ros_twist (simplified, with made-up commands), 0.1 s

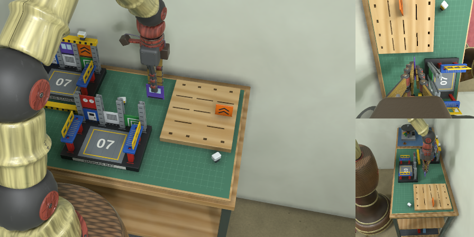R 609 -125 168, 1 -1 -100, -100 4 -1, 3. Base. Camera -283 -338 1094, 64 10 -76, 16 -99 1

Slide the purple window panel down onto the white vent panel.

twist: {linear: {x: -0.080, y: 0.163, z: 0.136}, angular: {x: 0.00, y: 0.00, z: 0.00}}
gripper: {position: 0.000}
cmd_vel: {linear: {x: 0.000, y: 0.000}, angular: {z: 0.00}}
